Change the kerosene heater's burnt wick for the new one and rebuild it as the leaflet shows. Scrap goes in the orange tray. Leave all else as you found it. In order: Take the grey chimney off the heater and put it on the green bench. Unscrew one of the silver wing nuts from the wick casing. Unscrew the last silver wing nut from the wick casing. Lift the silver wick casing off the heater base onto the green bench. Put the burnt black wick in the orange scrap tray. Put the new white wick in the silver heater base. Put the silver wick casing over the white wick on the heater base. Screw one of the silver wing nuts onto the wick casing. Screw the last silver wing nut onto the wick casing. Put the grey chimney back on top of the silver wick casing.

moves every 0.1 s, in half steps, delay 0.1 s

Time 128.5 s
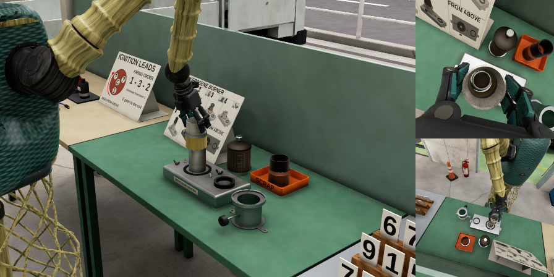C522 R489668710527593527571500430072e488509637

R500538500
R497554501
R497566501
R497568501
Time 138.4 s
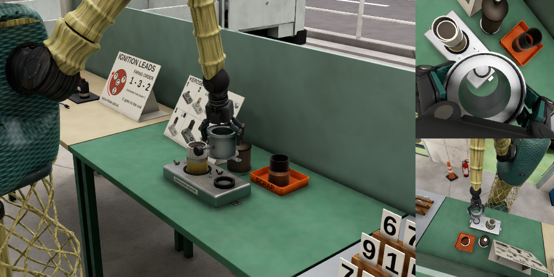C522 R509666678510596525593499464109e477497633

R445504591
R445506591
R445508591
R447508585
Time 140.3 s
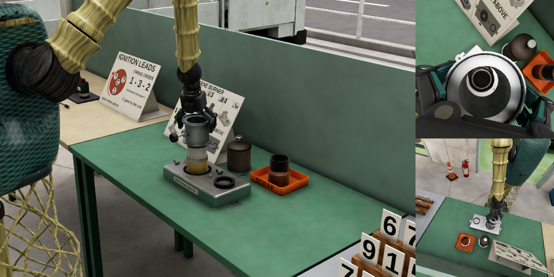C522 R490670710510596526593500463109e474502654

R500536500499504502500e549542481
R503538499e555548477
R499548497e560558479
R496554499e565568478
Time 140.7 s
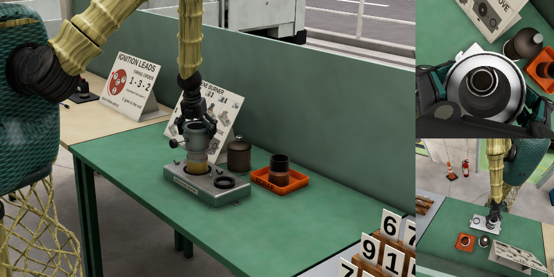C522 R490679710511596525592500461109e487513650

R497558501e562574479
R500556500e551570486
R501546498e536556493
R498530499e526540492
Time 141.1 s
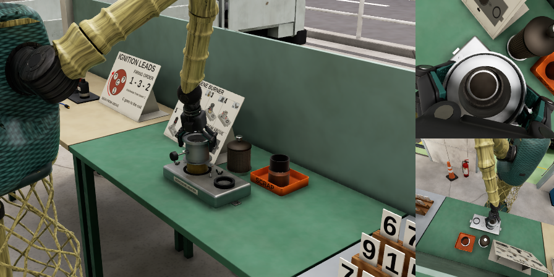C522 R490692710510596525592500461109e498528647

R496512499e512520496
Re503506499
Re497500503
hold
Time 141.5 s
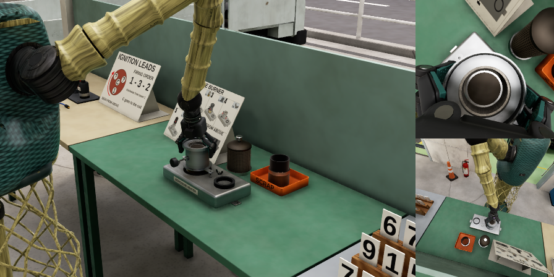C522 R490695710510596525592500461109e500530646

R500498500
R497500501
R497502501
R497504501500498500500
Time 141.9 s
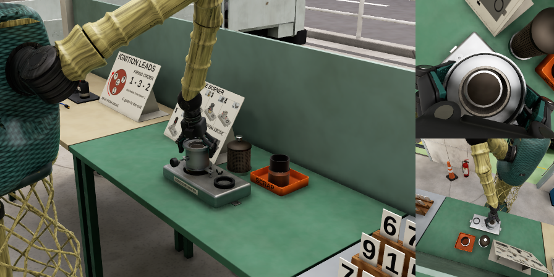C522 R490695710510596525592500461109e500530646

R500506500
R500508500
R498508499
R498508499
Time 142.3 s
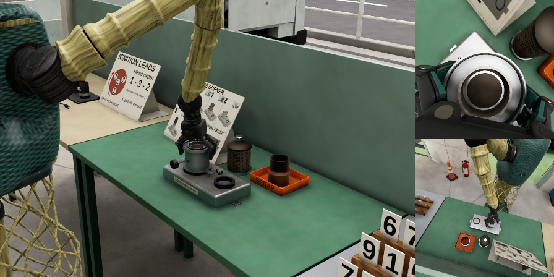C522 R490697710510596525592500461109e501533646

R498508499
R498508499
R498508499
R497508501
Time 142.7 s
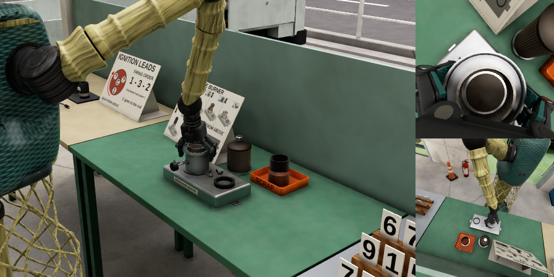C522 R490699710511596525592500461109e502535647

R498508499
R500498500500500500500
hold
R498498499
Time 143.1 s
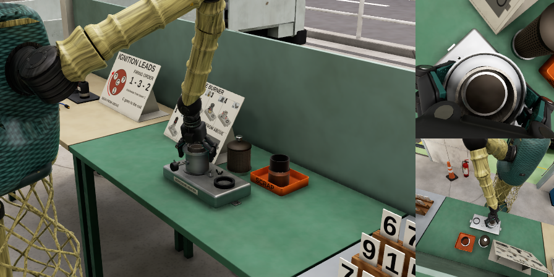C522 R490699710511596525592500461109e502535647

hold
hold
hold
R498500499500500500514
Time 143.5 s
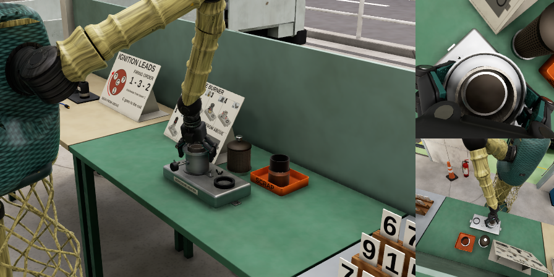C522 R490699710511596525592500461109e502535647

R498500499502500501500
hold
hold
hold
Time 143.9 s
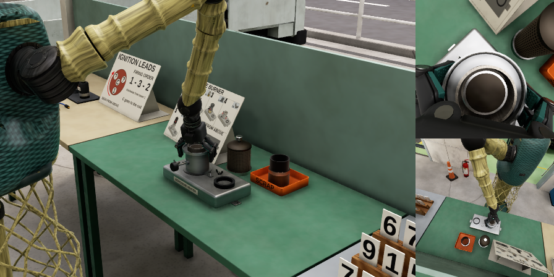C522 R490699710510596526592500461112e503536646

hold
R493498485
R486498468
R483494458
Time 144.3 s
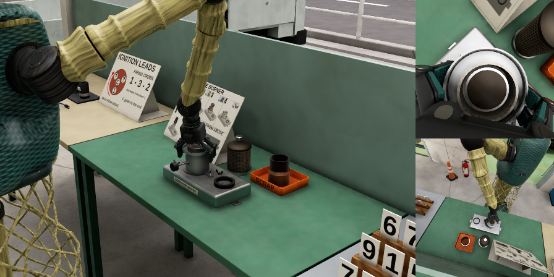C522 R489699708510596526592500461112e503536644

R481486457
R484468467
R489454477
R493452489
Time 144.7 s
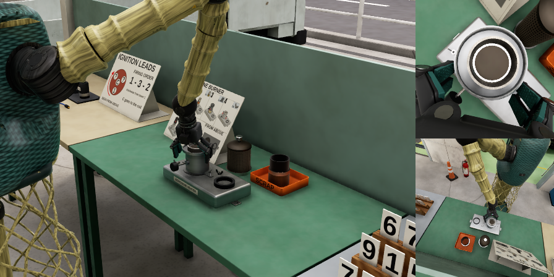C522 R486694700510596526592500461112e505534635

R496462494
R499480497
R500494500
hold
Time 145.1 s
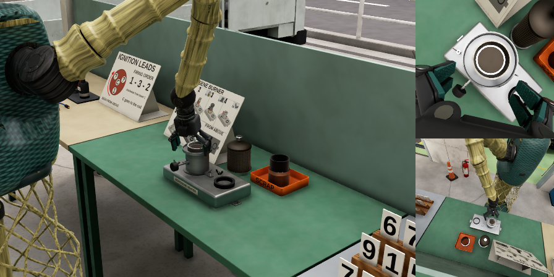C522 R485688699510596526592500461112e500525633

hold
hold
Re488488523
Re475478542
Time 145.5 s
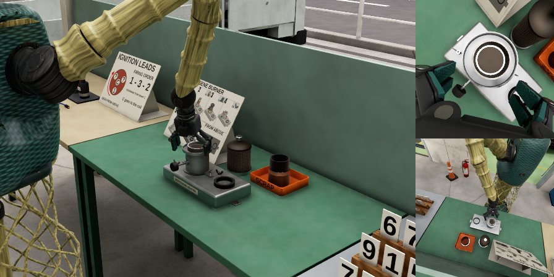C522 R485688699510596526592501461112e500525633

Re470474549
Re471478547
Re472480543
Re474484540
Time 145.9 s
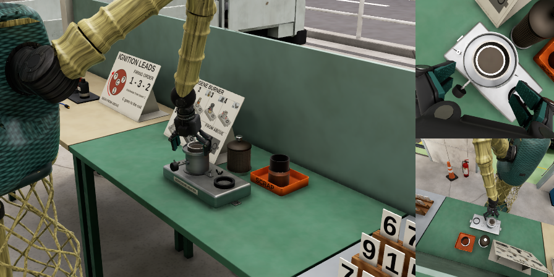C522 R485688699510596526592500461112e493519645

hold
hold
hold
hold
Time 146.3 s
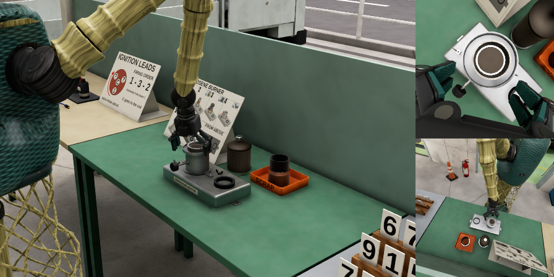C522 R485688699510596526592500461112e491518647

R486492504497516501500e490492511
R470484507494536504500e476482528
R451476513493556508500e454470552
R440472520491572507500e435462573
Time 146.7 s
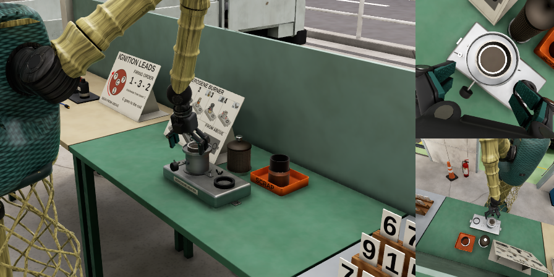C522 R481686699512597521584501445112e489516650

R439472530492580506500e421464587
R445480538492582504500
R454494548494582500500
R465508558494582498460
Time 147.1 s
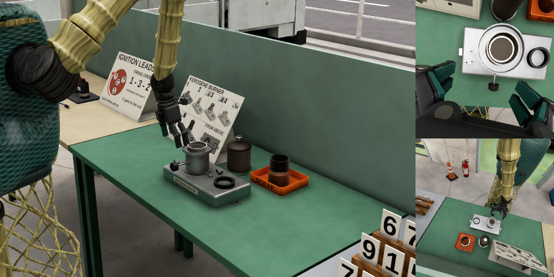C522 R469681706517598507538500407112e474509667

R479522560496582494460
R490532558496582492460e480544571
R499540552498578489500e490554566
R506544549500572487500
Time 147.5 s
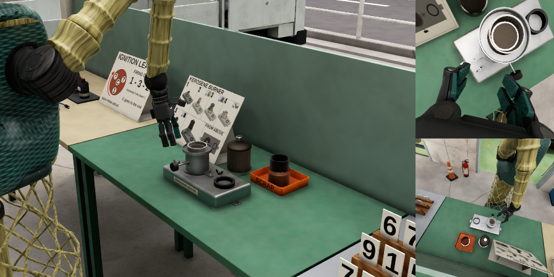C522 R466687720522597489470496405071e464518688

R512546538500558487500
R512546525499542489500
R511542510500524494500
R511534499501510496500
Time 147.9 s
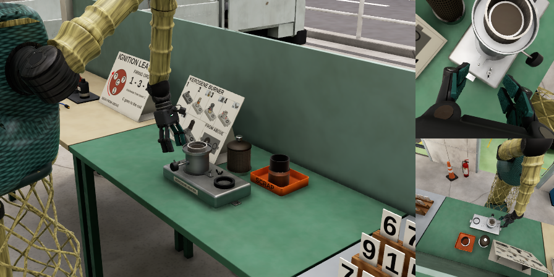C522 R468696726524595481441499419071e462526698

R506520496
hold
hold
hold
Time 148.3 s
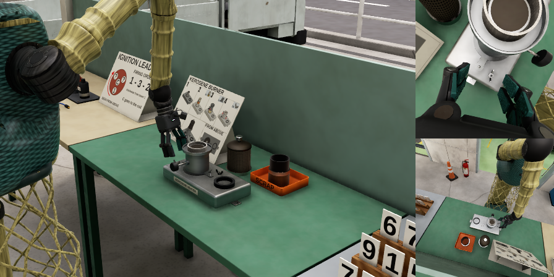C522 R469700725525595480439500421071e461530701

hold
R499506489502500501460
R497512478502498501460
R496518475500498500460e499510508
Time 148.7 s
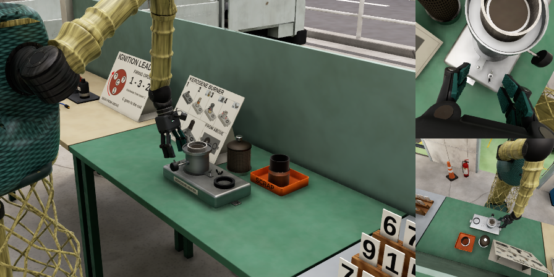C522 R469700724525595481439500421061e460530701

R496522482500500500468e501516509
R499524491e498518512
R499522497e495516513
R500512500e499510508
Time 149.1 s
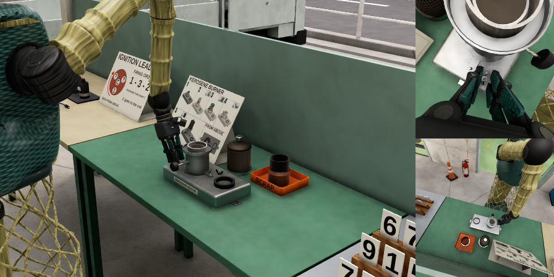C522 R468705721525595482439500420018e460533704

Re499502504
hold
R500500500500500500482
hold
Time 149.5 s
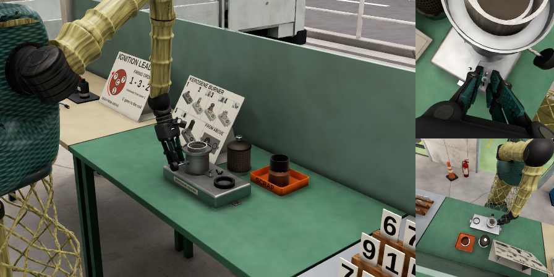C522 R468706720525595482439500420017e460534705

hold
hold
hold
hold
R500482500
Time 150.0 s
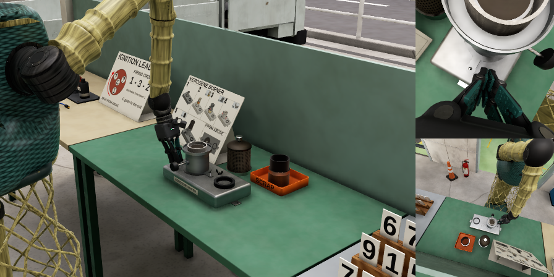C522 R468706721525595482439500420002e460534705

R502468501
R508466507
R519476513
R531488519
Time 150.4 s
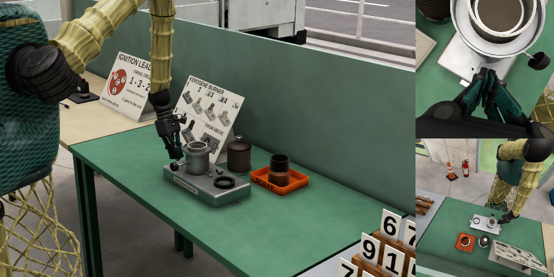C522 R470701721525595482440500420002e461529700

R536496523
R526504517
R511512510
R503510503
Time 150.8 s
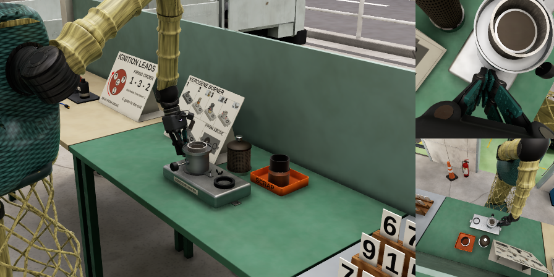C522 R476700725524595481439500420002e466532699

hold
hold
hold
hold
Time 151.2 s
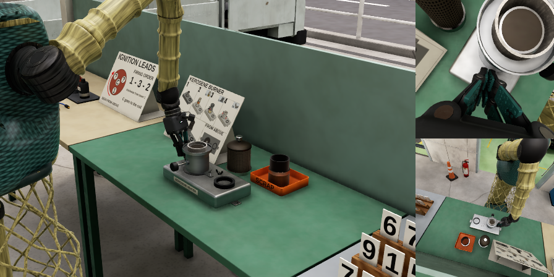C522 R476701725525595482440500420002e465532699

R497504501
R497508501
R500510500
R500510500
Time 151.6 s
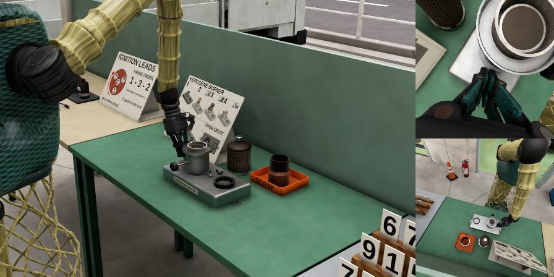C522 R476703726525595481439500420002e465533700

R500510500
R500508500e506510500
R500506500
hold
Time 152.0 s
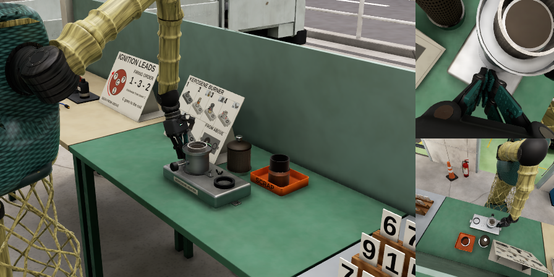C522 R476704726525595481439500420002e466534700

hold
R500500500
hold
hold
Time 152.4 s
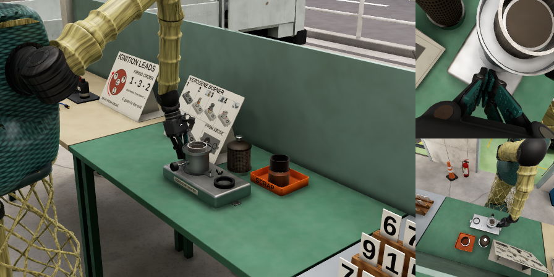C522 R476704726525595481439500420002e466535700

hold
R500500500500500500514
R500500500500500500506
hold
hold
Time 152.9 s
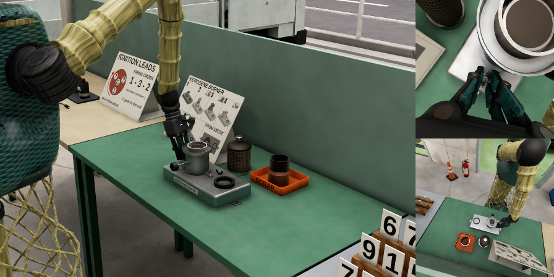C522 R476704726525595481439500420012e466535700

hold
hold
R500498500503510499500
R500498500508526496500
R498498499514556490500
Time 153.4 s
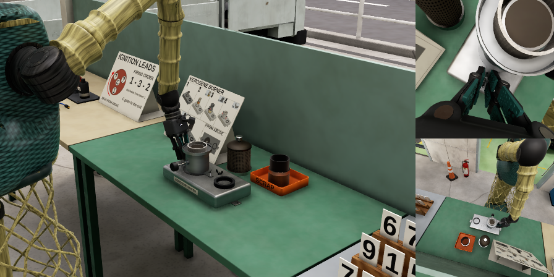C522 R476704726524595481437501422012e466534700

R498500499520582484500e453492530
R497500501526594481500
R497498501526598481500
R497498501526598481500
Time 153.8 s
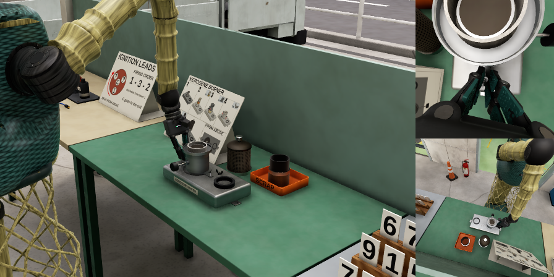C522 R476704725524595482405520475012e453532708

R499498502526598481500e440498534
R498500499526598481500
R500500500525596483500
R498500499525596483500
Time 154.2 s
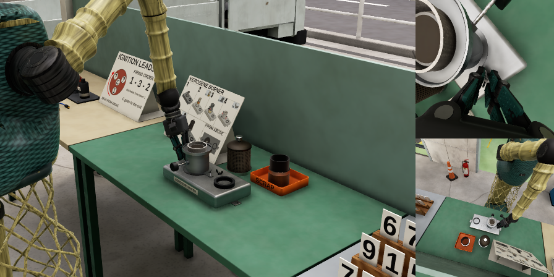C522 R476704726525595482414530541012e443532714

R499500502524598481500
R499500502524598481500
R497502501526596481500e459508520
R498502499526596481500
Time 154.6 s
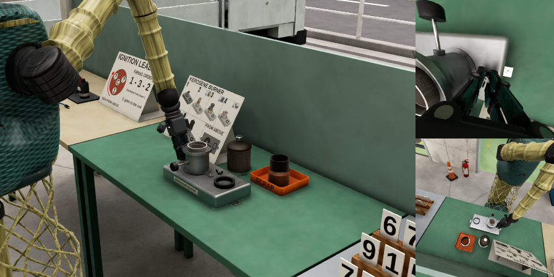C522 R476704726524595481468526591012e431534720

R500500500526596481500
R500500500525592483500
R499500502525588483500e483506507
R499500502523588483500e497502501
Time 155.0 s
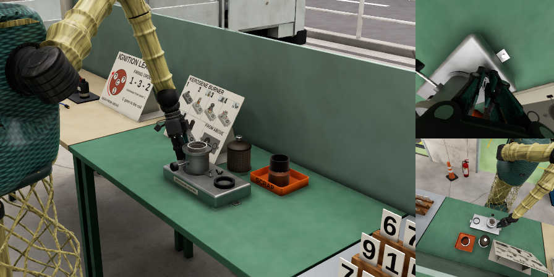C522 R476704725524595482547505588012e423536724

R500500500523588483500e500500500
R500500500522588484500e502500501
R500500500522588484500e499502502
R497492501517568487500e501494496
